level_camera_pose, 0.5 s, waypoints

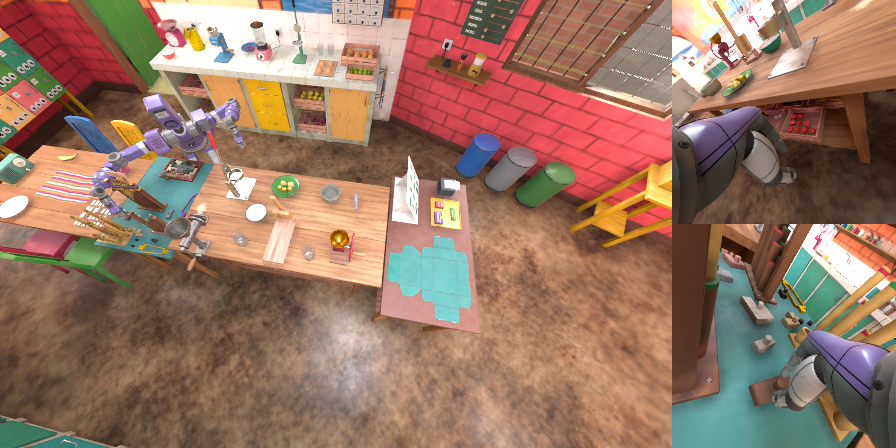R -1660 1500 878, 0 100 0, 60 0 -80, 14, tips 15 26 125, 15 67 125, 6 43 74, -10 40 66. L -844 1427 1508, 0 100 0, -53 0 85, 14, tips 15 -26 125, 15 -67 125, 6 -43 75, -10 -40 66. Base. Camera 2298, -1 89 46, 100 1 0
R085875470500600500560500420014t500500500i500500500m500500500r500500500 L289857627500600500447500585014t500500500i500500500m500500500r500500500 B500500500

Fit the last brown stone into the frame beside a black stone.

R085876470500600500560500420005t500507500i500496500 L289857627500600500447500585015t500500499
